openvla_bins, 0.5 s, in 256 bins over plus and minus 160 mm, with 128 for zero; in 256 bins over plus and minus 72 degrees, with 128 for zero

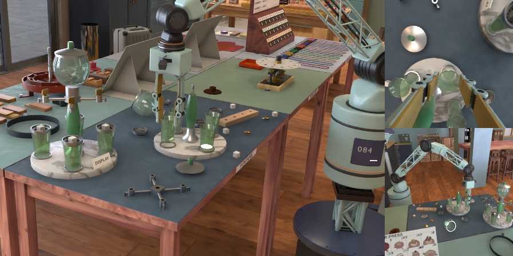R -82 -38 1800, -5 93 36, -89 -21 40, 56. Camera 738, 5 -93 -36

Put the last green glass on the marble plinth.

129 135 130 128 128 127 77
